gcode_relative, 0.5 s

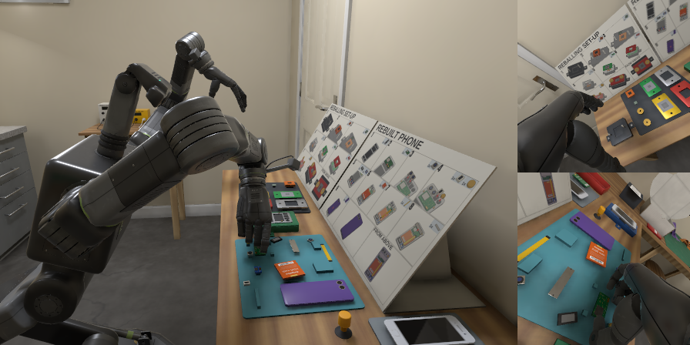R 479 -165 16, 0 0 -100, -4 -100 0, 29, tips 16 16 107, 16 78 108, 7 44 74, -10 41 65, -22 41 58. L 419 291 271, 0 0 -100, -100 0 0, 96, tips 15 12 123, 21 -106 124, 4 -106 125, -13 -107 122, -28 -104 102. Base. Camera 387 -841 419, 12 94 -31, 99 -13 0

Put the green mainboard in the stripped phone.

T1 G91 G1 X0.3 Y-0.5 Z7.9 A-0.1 B0.1 C3.7 S22.1
T1 M100 (thumb) -0.2 5.1 0.1
T1 M100 (index) 0.1 -5.1 0.0
T1 M100 (ring) 0.0 -1.1 -0.2
T1 M100 (little) 0.8 -1.0 0.9
